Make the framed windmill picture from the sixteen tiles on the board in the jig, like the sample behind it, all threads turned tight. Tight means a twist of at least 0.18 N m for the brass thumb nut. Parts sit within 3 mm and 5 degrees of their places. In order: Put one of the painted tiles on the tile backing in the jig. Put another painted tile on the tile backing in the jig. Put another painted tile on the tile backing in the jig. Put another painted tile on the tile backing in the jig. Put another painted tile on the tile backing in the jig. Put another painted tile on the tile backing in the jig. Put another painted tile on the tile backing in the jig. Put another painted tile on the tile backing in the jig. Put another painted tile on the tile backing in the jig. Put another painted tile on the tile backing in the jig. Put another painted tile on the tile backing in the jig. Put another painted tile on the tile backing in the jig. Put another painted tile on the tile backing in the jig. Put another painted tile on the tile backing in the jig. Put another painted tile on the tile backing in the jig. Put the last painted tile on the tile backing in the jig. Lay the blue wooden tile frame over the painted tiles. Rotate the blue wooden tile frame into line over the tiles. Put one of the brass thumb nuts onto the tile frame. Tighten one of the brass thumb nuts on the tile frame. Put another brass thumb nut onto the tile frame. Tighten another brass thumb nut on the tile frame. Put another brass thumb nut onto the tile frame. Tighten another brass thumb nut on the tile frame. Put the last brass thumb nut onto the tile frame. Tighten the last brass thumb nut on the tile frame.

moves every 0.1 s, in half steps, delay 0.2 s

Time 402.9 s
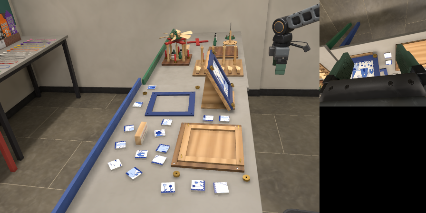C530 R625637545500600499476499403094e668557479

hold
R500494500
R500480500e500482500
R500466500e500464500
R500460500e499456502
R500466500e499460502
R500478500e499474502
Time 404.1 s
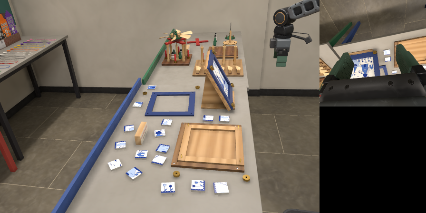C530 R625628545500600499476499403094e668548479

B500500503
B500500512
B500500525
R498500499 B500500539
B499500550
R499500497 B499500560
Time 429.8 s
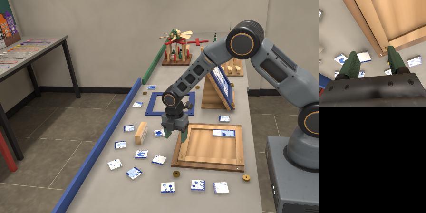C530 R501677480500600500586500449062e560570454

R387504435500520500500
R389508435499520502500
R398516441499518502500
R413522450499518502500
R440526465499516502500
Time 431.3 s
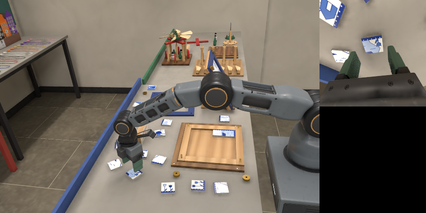C530 R459687456500600500567500426062e536604442

R500532500
R502516501
hold
hold
R500500500500500500493
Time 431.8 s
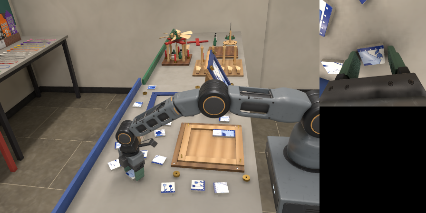C530 R460697455500600500567500426062e535611442

hold
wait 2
R500500500500500500493
hold
R500500500500500500493
hold
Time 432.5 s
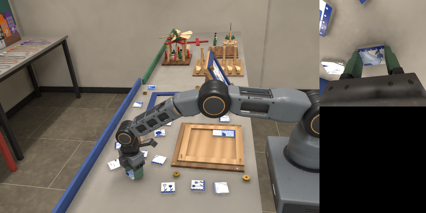C530 R459697455500600500567500426050e535611442

R500494500500500500493
R500470500500502500500
R508442503500504500500
R534420513500510500500
R565414528498518499500
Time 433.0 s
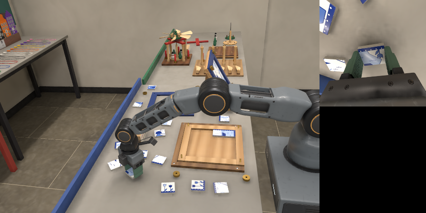C530 R460693455500600500567500426049e535609442

R594436540498524499500
R613466546500526500500
R623488547501528498500
R627496549499530497500
R626500551499532497500
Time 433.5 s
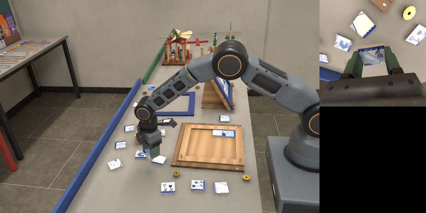C530 R481677464499600500552501414049e547581445

R625500550500532500500
R626500551500532500500
R627500549501532498500
R626500551501534498500
R626500551501534498500
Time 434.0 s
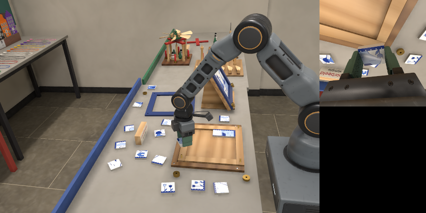C530 R515677477499600500525500403049e564565452

R626504551501532498500
R623508549501530498500
R611514546500528500500
R597520539500526500500
R571524528501522498500
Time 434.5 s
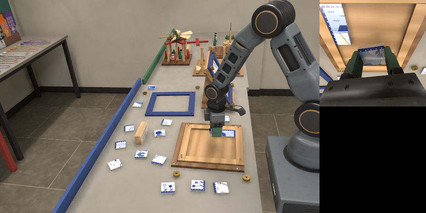C530 R548678490500600500496500400049e580557458

R544524519501520498500
R520516509
R507506504500504500500
hold
hold
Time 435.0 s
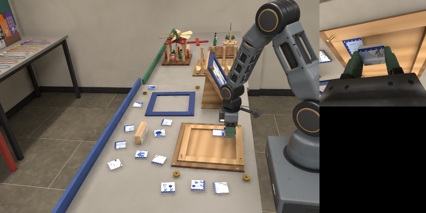C530 R562683496500600500480500402049e585558464

R496518499
R495536496
R495540496
R496536499
R498528499
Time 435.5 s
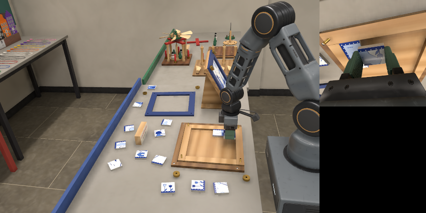C530 R561688495500600500479500402049e583560467

R500520500
R501510503
R503504505
R505500504
R508500501
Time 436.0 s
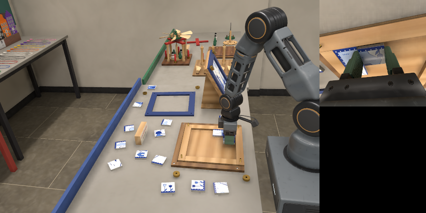C530 R561694495500600500480500402049e580565471

hold
hold
hold
R500498500500500500513
hold
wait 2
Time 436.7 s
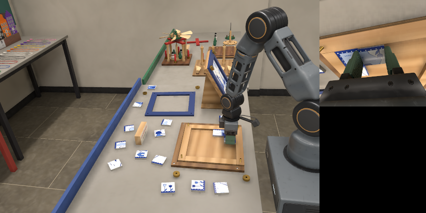C530 R562694496500600500480500402049e580565471

hold
hold
hold
hold
hold
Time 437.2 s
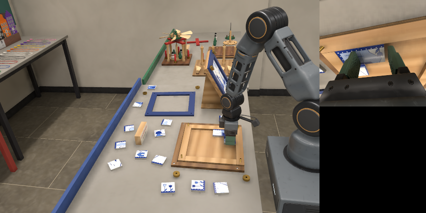C530 R562693496500600500480500402062e580565471

hold
R499468497500504500500
R492438491500512500500
R472426459500528500500
R446432423500546500500
R429456396500560500500
R424480386498568499500
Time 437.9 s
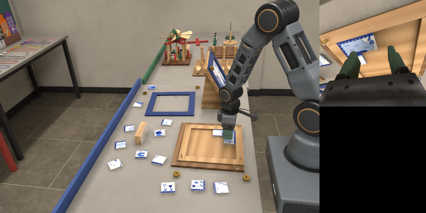C530 R558681490500600500465500406062e584557463

R421496383497572501500
R419502382497574501500
R420504380497576501500
R421506383497576501500
R427512391499572502500
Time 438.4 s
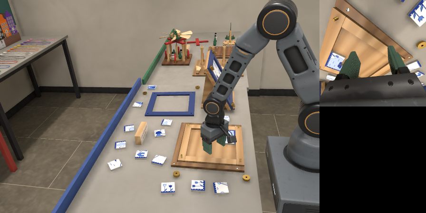C530 R538677459501600500415501447062e578554445

R435520403499568502500
R452526429497560501500
R470526456497550501500
R485518480497530501500
hold
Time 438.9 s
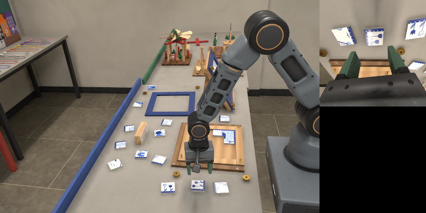C530 R521681436500600500400500505062e566559433

hold
R500500500500500500500
hold
hold
R502516501
